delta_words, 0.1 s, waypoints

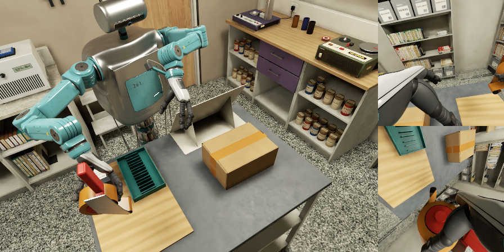R -325 627 366, -8 61 -79, 87 42 24, 96, tips 16 -10 123, 22 108 121, 4 109 126. L -96 540 609, -36 86 -35, -72 -2 70, 96, tips 15 12 123, 21 -102 126, 4 -106 126. Base. Camera 972, -5 69 72, 100 7 0

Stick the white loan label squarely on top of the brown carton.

R left 16 down 47 away 10 tipaway 13 cw 31 tipright 15 close 7t499531503i499482504m500473501 L away 1 tipaway 0t500500500i500496498m500500500 B500500500
